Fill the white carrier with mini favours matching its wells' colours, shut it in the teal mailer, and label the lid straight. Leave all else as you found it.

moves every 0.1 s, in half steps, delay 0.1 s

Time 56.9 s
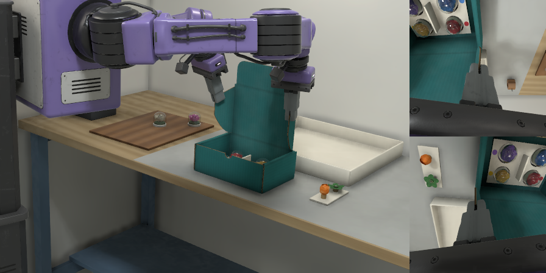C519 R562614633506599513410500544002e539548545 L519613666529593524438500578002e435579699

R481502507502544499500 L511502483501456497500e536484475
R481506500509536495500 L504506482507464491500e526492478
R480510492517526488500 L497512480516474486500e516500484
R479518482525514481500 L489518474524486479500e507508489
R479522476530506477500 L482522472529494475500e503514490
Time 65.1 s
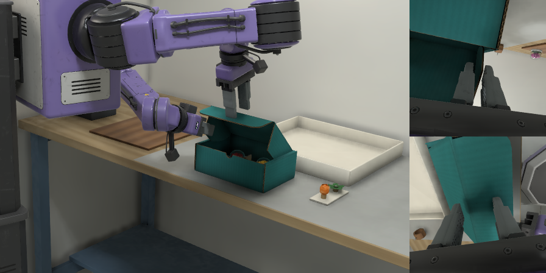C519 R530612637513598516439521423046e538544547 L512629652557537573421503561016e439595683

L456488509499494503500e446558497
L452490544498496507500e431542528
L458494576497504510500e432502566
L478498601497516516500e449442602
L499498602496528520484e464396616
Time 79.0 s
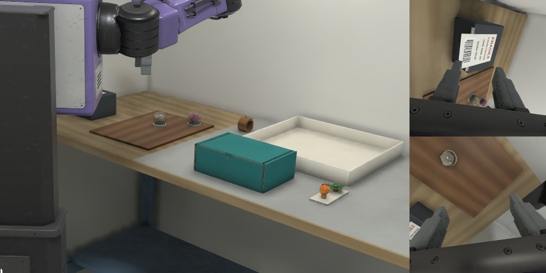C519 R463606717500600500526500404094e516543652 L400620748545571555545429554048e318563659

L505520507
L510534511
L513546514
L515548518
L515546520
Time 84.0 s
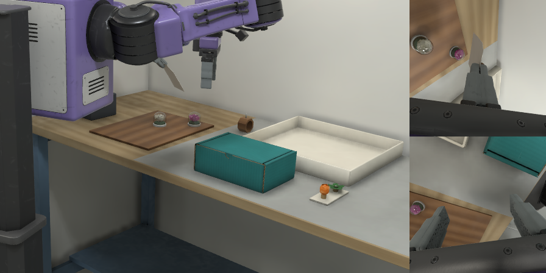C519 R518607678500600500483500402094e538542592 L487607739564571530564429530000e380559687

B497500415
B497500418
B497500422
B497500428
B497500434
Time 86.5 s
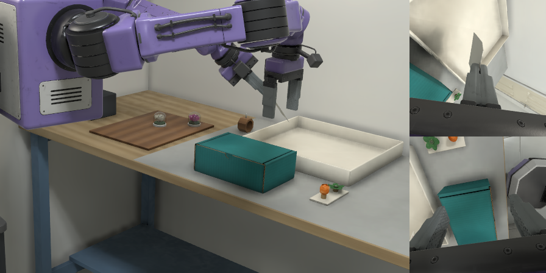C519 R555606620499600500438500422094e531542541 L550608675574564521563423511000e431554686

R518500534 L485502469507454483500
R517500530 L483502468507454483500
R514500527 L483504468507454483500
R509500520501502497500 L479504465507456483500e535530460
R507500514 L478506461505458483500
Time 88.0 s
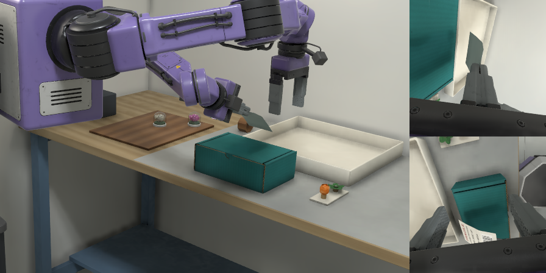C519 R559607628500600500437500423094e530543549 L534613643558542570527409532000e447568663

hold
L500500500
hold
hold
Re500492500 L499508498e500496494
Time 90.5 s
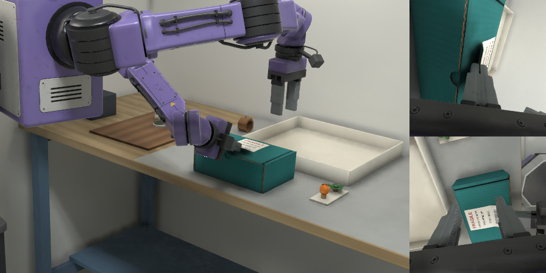C519 R557610632500600500435499424044e529543554 L531635637556542571526409533000e448577654

R458570586499508503485
R457570585499508503500
R459570578498508501500e456556587 Le500498500
R464572561498506501500
R470570542
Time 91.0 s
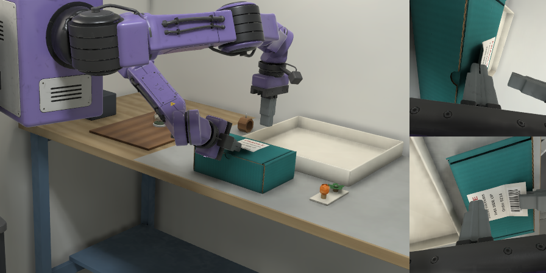C519 R548626650498600497431497428000e520554576 L530635637556542571526409533000e448577654

R479562524
R487550513
R496534506
R499522503 L500500500500500500510
R500512500 L500500500500500500509
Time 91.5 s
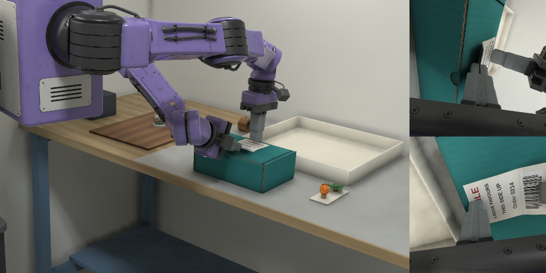C519 R544637655497600497430496429000e517560581 L530635637556542571526409533000e448577654

hold
hold
L500500500
L494496494
L488492485
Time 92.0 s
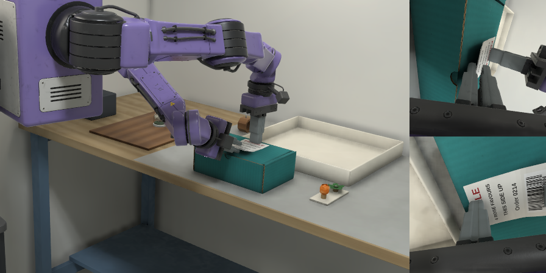C519 R544638655498600498430497429000e517560581 L530635637556542571526409533008e448577654

L481486475e495506504
L474484469500500500491e496510501
L470494462e494518496
L470508462
L478534472
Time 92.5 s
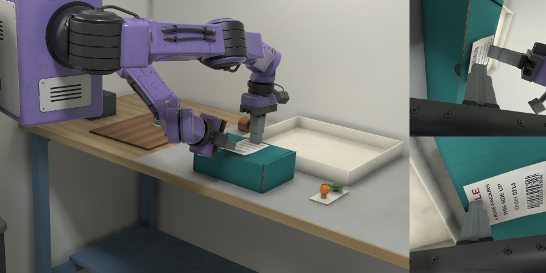C519 R544638655498600498430497429000e517560581 L526632631556542571526409533000e447579654

L486552484
L497560497
L504552505
L508536510
L508520510
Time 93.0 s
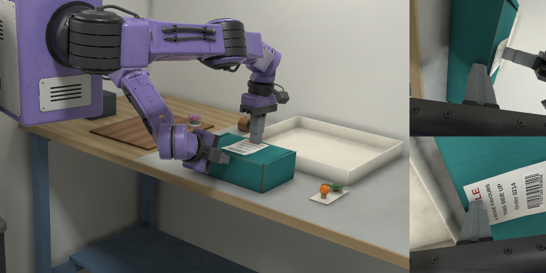C519 R544638655498600498430497429000e517560581 L524642629556542571526409533000e447583649

L507508508
L504504505
hold
hold
R493506492
R485506482
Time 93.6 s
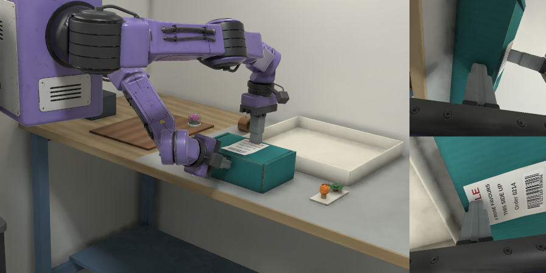C519 R544638655498600498430497429000e517560581 L524644630556542571526409533000e447583649

R474506469
R467508459
R465508453e532480447
R462508452e529484450
R462508452e526486453
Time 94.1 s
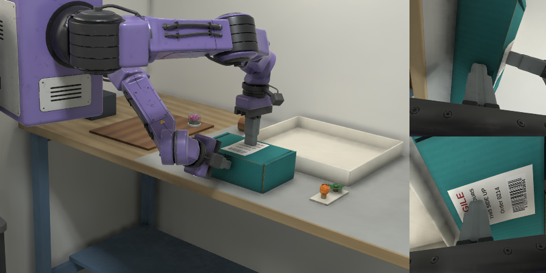C519 R539638649498600499430498429000e523555571 L524644630556542571526409533000e447583649

R462508452e522488459
R463506454
R463506454
R467506459
R474504467
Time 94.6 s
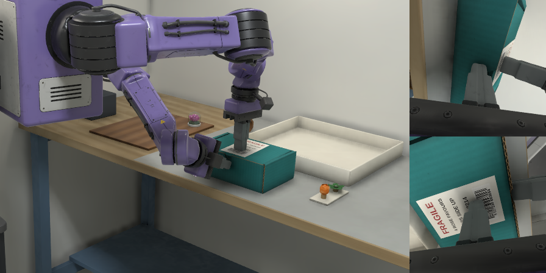C519 R532638641498600499430498429000e527552564 L524644630556542571526409533000e447583649

R485494480
R497484499
R515478531
R528478562
R539486588e464528580
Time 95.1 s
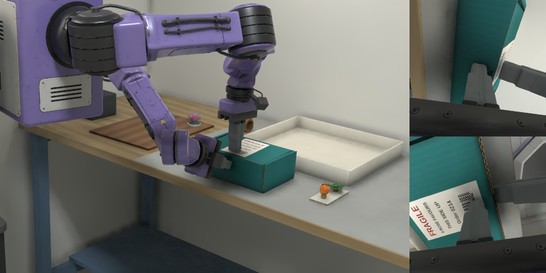C519 R530636639498600497430497429000e527550564 L525644630556542571526409533000e447583649

R543492599e450540595 Le500500500
R539502594e442548594
R534508579
R521518550
R510520524
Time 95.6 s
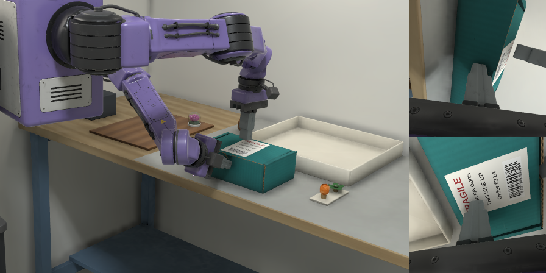C519 R538636657497600497430496429000e515559583 L525644630556542571526409533000e447583649

R495518498
R485510480
R470506464
R462508452
R458508445e540472439
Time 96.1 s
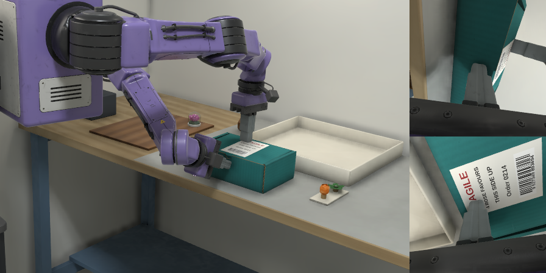C519 R536638656498600498430497429000e519557578 L524644630556542571526409533000e447583649

R454508442e539480442
R454508440
R454508442
R459506449
R467504459
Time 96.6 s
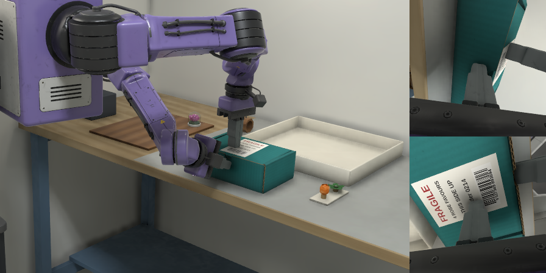C519 R528638646498600499430498429000e525553568 L524644630556542571526409533000e447583649

R481494475
R500484494
R535478515
R566478532
R593486542e483526538
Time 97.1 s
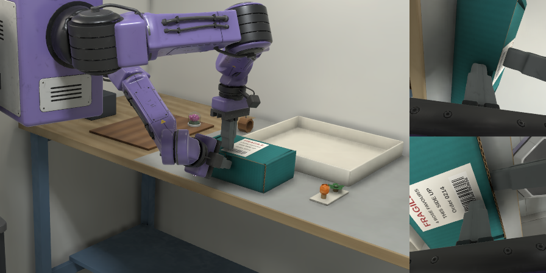C519 R527636642498600498430497429000e526550566 L525644630556542571526409533000e447583649

R605492546e477538548 Le496506501
R602502543e468546555
R586510536
R555518525
R525520512
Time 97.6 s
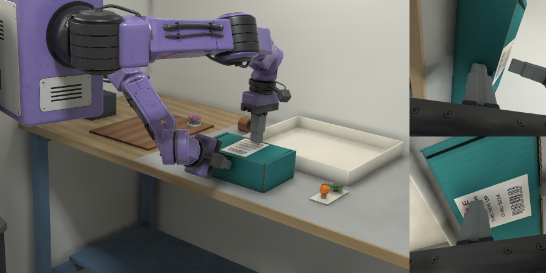C519 R547636650497600497430496429000e520559577 L525644630556542571526409533000e447584650

R500518494
R484510478
R472506463
R462508452
R458508445e535476437
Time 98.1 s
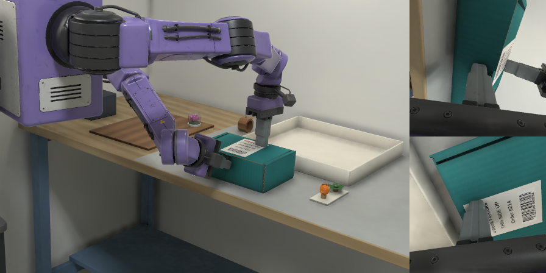C519 R547638649498600498430497429000e521558574 L524644630556542571526409533000e447584650

R455508444e530478439
R453508442e527484438
R455508444e521482444
R459506449
R466506457
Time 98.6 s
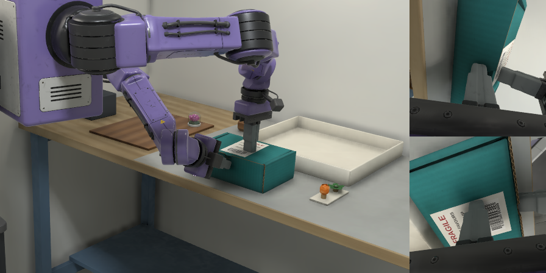C519 R537638637499600499430498429000e529552559 L524644630556542571526409533000e447584650

R478498474
R490490489
R500482500
R504478505
R503484503
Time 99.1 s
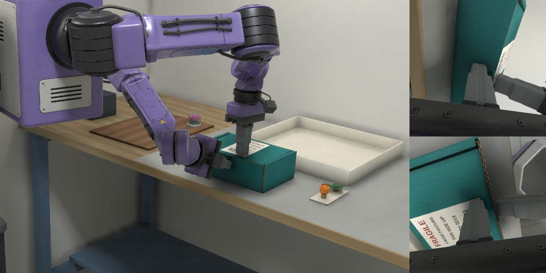C519 R534637633498600498430497429000e529549557 L525644630556542571526409533000e447584650

R501490502
hold
hold
hold
R510490499500500500540 L495492498
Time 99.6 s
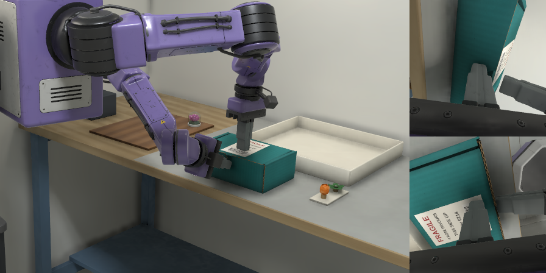C519 R534635633498600497430496429000e529549557 L525644630556542571526409533000e447584650

R520476497502498499540 L489480498498500501500
R542450492502496499540 L477460502492500507500
R557430489501492497540e505480471 L465440510485500512500
R573414483501490497540 L455426524477500519500
R577408484501490497519 L448416539470498523540e466456603
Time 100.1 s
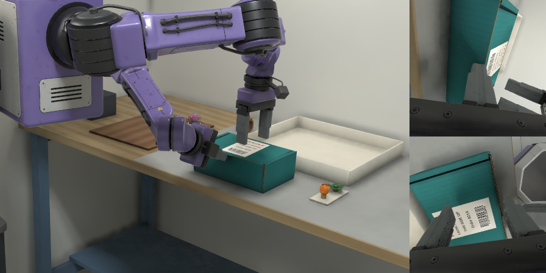C519 R541627632498600498432498427085e530546554 L521637630555548568530412537000e446581655

R579408483503490497500 L442418552465498527540e453460609
R573412485504492499500 L438420560464498530540e444458608
R561428487502492499500 L439424561466500529540e439458599
R543448489 L441430556467500528540e440460584
R523472494 L452444546474500522540e446472565
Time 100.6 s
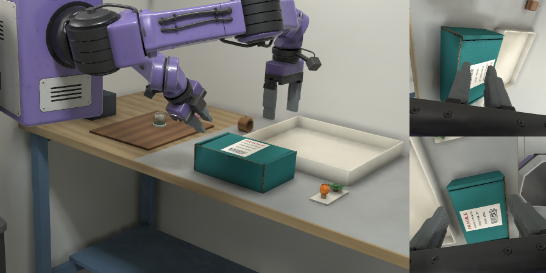C519 R557608628499600500437500422094e530541550 L507619642542575552547433558040e434571680

R510488499 L465460533481500517540
L479478520489498510530
hold
hold
L500500500500500500500
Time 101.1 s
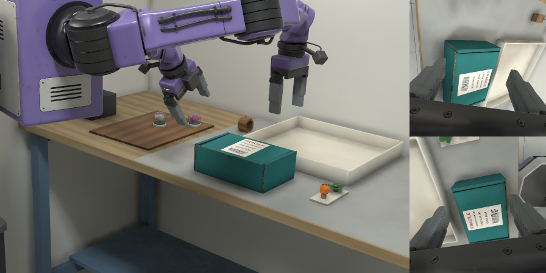C519 R558606628500600500438500422094e530540550 L503614646535582545551443564094e429568686

hold
hold
hold
hold
hold
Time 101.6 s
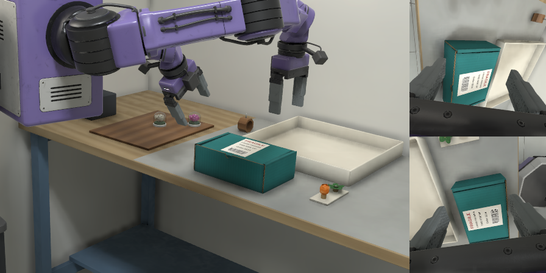C519 R558607628500600500438500422094e530540550 L503614647536582545551443564094e429568686

hold
hold
hold
hold
hold
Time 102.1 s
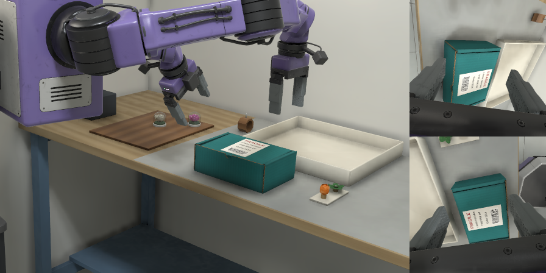C519 R558607628500600500438500422094e530540550 L503614647536582545551443564094e429568686

done
